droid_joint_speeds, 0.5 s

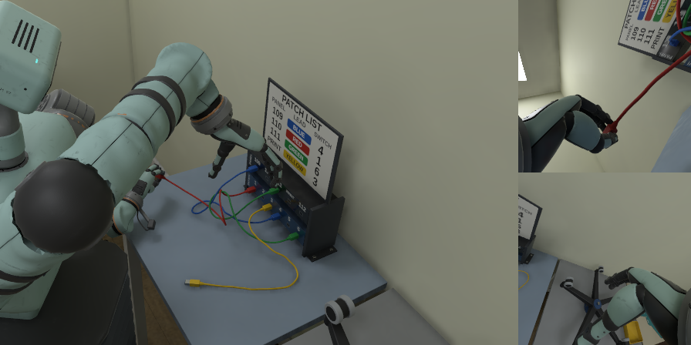R joints 138 48 -88 103 -109 98 -126, 404 0 1309, 0 0 -100, 100 0 0, 81, tips 13 -10 103, 18 89 104, 3 90 105. L joints -39 31 -13 105 -53 -109 156, 143 533 867, 28 88 -37, -17 -34 -93, 8, tips 13 -28 104, 20 -48 105, 5 -48 105. Torso joints 307. Base. Camera 420 -664 1824, 1 80 -61, 100 4 8

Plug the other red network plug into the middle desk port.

[0.00, 0.00, 0.00, 0.00, 0.00, 0.00, 0.00, 0.00, 0.000, 0.000, 0.000, 0.000, 0.000, 0.000, 0.000, 0.000, 0.000, -0.01, 0.06, 0.00, 0.10, 0.38, 0.32, -0.32, 1.00, 0.000, 0.000, 0.000, 0.000, 0.000, 0.000, 0.000, 0.000, 0.000, 0.000, 0.000, 0.000, 0.000]
